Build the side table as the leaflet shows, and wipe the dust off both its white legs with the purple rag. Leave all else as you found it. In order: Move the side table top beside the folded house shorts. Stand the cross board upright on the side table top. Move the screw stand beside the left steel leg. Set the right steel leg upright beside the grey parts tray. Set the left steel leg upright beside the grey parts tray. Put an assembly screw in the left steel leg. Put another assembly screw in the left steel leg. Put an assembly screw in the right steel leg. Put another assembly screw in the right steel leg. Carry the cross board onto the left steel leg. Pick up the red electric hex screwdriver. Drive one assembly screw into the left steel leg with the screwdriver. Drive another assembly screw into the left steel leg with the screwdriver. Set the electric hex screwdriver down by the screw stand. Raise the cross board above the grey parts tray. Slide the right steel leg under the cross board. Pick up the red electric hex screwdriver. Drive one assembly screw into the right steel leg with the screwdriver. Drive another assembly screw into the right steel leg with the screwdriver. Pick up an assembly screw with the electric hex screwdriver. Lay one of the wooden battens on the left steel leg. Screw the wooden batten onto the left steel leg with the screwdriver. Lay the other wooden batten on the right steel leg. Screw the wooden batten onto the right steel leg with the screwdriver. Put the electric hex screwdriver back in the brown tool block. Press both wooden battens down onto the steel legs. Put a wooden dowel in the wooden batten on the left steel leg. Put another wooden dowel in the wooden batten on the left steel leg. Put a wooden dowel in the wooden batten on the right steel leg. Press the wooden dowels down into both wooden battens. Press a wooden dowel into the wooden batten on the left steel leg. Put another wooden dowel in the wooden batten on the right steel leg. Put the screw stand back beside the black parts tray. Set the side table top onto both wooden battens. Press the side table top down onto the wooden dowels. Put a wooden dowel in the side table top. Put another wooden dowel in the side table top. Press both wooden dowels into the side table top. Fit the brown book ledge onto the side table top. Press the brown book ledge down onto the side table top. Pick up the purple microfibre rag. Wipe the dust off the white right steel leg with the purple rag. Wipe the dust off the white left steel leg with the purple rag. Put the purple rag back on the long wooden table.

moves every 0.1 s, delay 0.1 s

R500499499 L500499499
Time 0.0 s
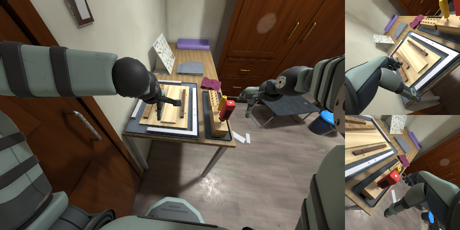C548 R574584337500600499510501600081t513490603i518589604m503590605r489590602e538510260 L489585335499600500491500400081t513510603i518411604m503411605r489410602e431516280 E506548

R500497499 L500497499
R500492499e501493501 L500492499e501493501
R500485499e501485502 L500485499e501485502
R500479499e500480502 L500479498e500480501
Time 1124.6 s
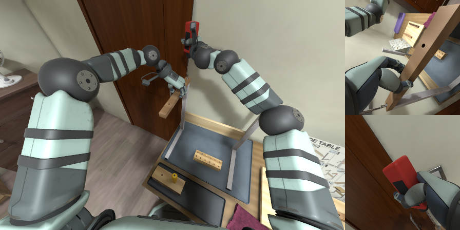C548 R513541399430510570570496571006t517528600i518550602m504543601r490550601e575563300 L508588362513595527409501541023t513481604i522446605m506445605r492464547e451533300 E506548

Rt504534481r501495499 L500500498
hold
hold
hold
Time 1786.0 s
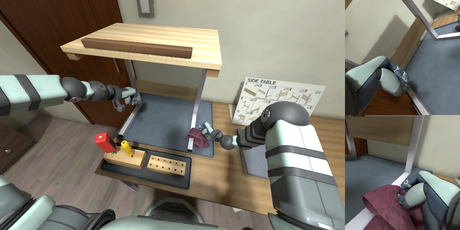C549 R540649347433571522514482597002t514521603i517536603m504535604r489538602e579559294 L456601358510598518451521416000t518463568i515463603m505464562r491466556e410525268 E506548

R489504456497495502500
R489504456496495502500e490505504
R489504458496494502500
R490504462497495502500
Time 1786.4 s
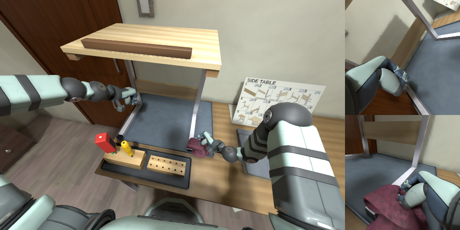C548 R536650330431570515508487599002t514521603i517535603m504535604r489538602e581560294 L456602358510598518451521416000t518463568i515463603m505464562r491466556e410526268 E506548

R492504471498497502500
R495504481
R496504489499498501500
R497504492
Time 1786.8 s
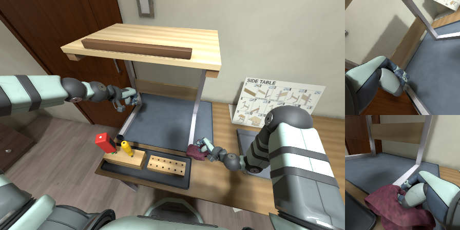C549 R534650323429569513507488599002t514521603i517535603m504535604r489539602e583562294 L456602358510598518451521416000t518463568i515463603m505464562r491466556e410526268 E506548

hold
hold
hold
R499502493
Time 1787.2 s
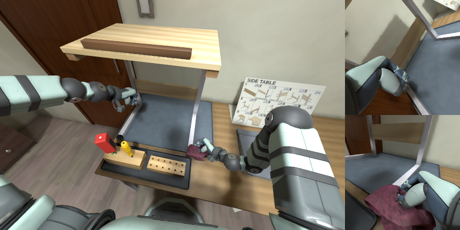C549 R534650323429569513506488599002t514521603i517535603m504535604r489539603e583562294 L456602358510598518451521416000t518463568i515463603m505464562r491466556e410526268 E506548

R501498493
R507490493
R514482493
R521477497499499499500
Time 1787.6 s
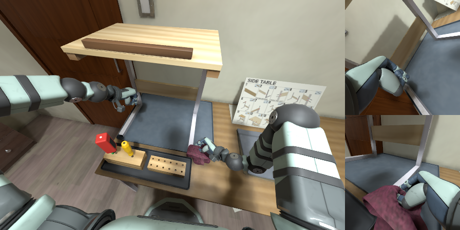C549 R537645322429569512506488599002t514521603i517535603m504535604r489539602e586557292 L456602358511598518451521416000t518463568i515463603m505464562r491466556e411525268 E506548

R527476502499498498500
R533479511498496497500
R539483519496493495500
R543485524495491493500e481481497
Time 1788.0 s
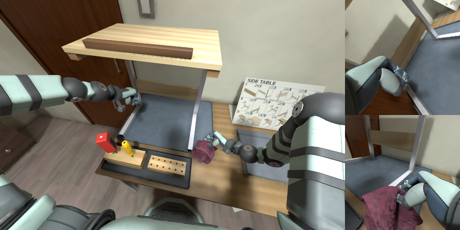C548 R548636326431572508501490600002t514521603i517535603m504535604r489539602e587546287 L456602358510598518451521416000t518463568i515463603m505464562r491466556e411525269 E506548

R544486526495491493500e486492501
R544487527495491493500
R545487527495491492500
R543488525495491492500t505544474
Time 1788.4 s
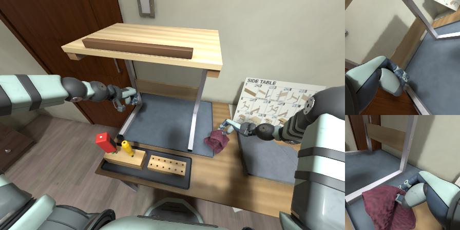C548 R569629340441580492485499599002t514520603i517535603m504535603r489539602e588541284 L456602358510598518451521416000t518463568i515463603m505464562r491466556e411525268 E506548

R538490522496492494500
R526493514497495496500
R514496506499497497500
R505499500
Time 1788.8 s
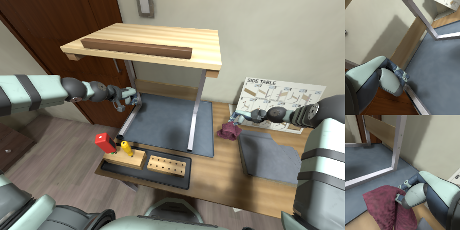C549 R581626347447583483477505597002t514520603i517535603m504535603r489539602e592545283 L456602358510598518451521416000t518463568i515463603m505464562r491466556e410525268 E506548

hold
R500500497
hold
hold
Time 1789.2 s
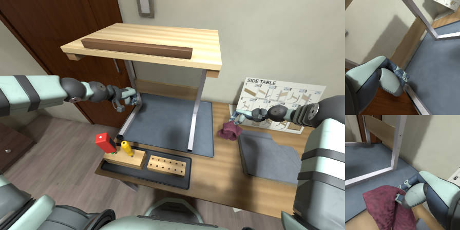C549 R581625347448584484477505597002t514520603i517535603m504535603r489539602e593545284 L456602358511598518451521416000t518463568i515463603m505464562r491466556e410525268 E506548

hold
hold
hold
hold
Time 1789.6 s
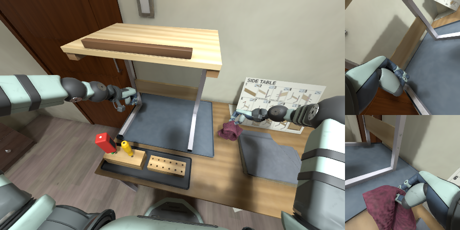C549 R581626347447583483477505597002t514520603i517535603m504535603r489539602e593545283 L456602358510598518451521416000t518463568i515463603m505464562r491466556e410525268 E506548

hold
R499500496
R499500496499499500500
R500501497
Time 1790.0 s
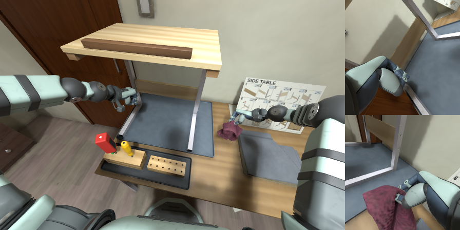C549 R581625347447583483477505597002t514520603i517535603m504535603r489539602e592545283 L456602358510598518451521416000t518463568i515463603m505464562r491466556e410525268 E506548

hold
hold
hold
hold
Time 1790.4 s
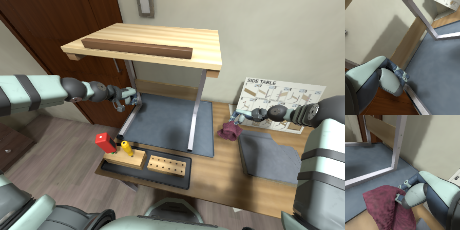C549 R581626347447583483477506597002t514520603i517535603m504535603r489539602e592545283 L456602358510598518451521416000t518463568i515463603m505464562r491466556e410525268 E506548

hold
hold
hold
hold
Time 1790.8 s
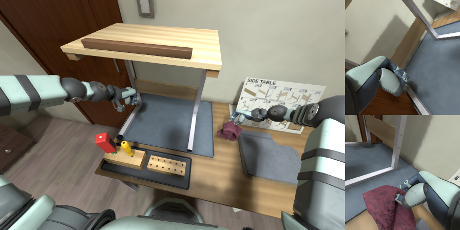C549 R581626347447583483477506597002t514520603i517535603m504535603r489539602e592545283 L456602358510598518451521416000t518463568i515463603m505464562r491466556e410525268 E506548

hold
hold
R504499495501501499500
R509495492503504499500
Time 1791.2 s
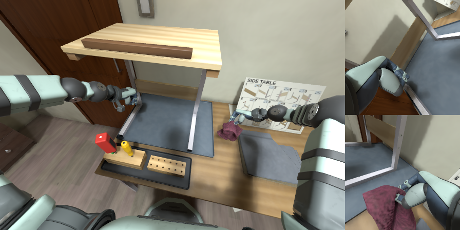C549 R581625346448584484478505597002t514520603i517535603m504535603r489539602e592544283 L456602358510598518451521416000t518463568i515463603m505464562r491466556e410525268 E506548

R519488485506510497500
R528481478509515496500
R534477473512518495500
R538475471513519494500
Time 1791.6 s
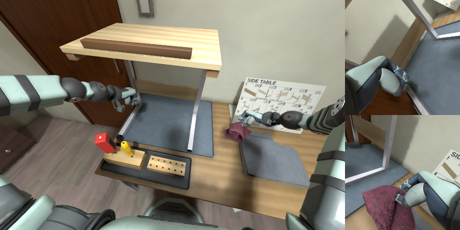C549 R591618340451587506498492600002t514521603i517535603m504535604r489539602e592533275 L456602358510598518451521416000t518463568i515463603m505464562r491466556e410525268 E506548

R539475471512520494500
R539476472512521494500e489479484
R539476473512521494500e489482486
R539476473513520494500e490483485
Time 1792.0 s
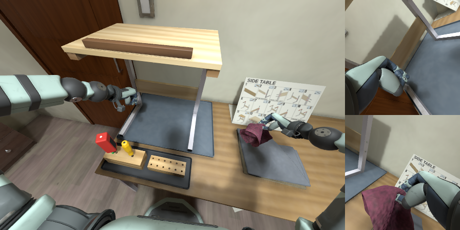C548 R608606330466587536527472592002t513521603i517536603m503536604r489539602e594522263 L456602358510598518451521416000t518463568i515463603m505464562r491466556e411525269 E506548

R538476472513520494500
R538476471513521495500
R537475471513521495500
R537476472512521494500e485493502
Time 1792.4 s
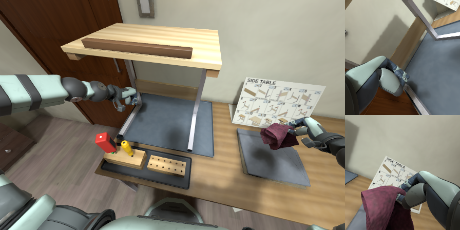C548 R623596320485580558548455575002t513522603i517536603m503536605r489539602e596518254 L456602358510598518450521416000t518463568i515463603m505464562r491466556e410525269 E506548

R535478474512519494500t506542475e483494510
R530482478511517496500e487495507
R522488483508512497500
R514494489504507498500
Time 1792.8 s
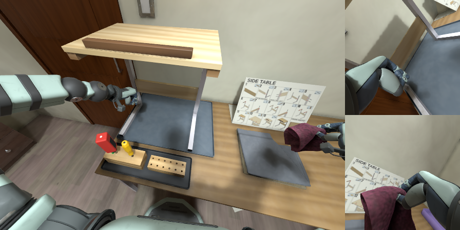C548 R638586311510569572561439550002t512522603i517537603m503537605r489539602e598516247 L456602358510598518451521416000t518463568i515463603m505464562r491466556e411525269 E506548

hold
R502500497
R501501497
hold
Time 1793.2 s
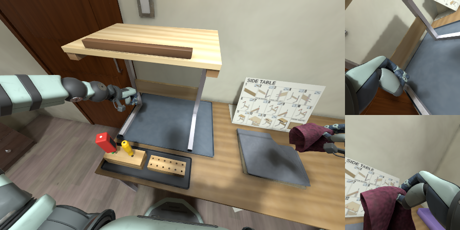C548 R639585310512568572562438548002t512522603i517537603m503537605r489539602e597516247 L456602358510598518451521416000t518463568i515463603m505464562r491466556e411525269 E506548

R502502496501501501500
hold
hold
R502501497500500500500
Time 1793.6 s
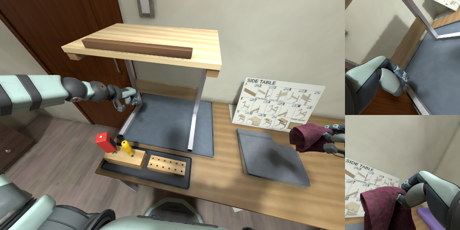C548 R639585310512567573563438547002t512522603i517537603m503537605r489539602e598516247 L456602358510598518451521416000t518463568i515463603m505464562r491466556e411525269 E506548

hold
hold
R502502497
hold
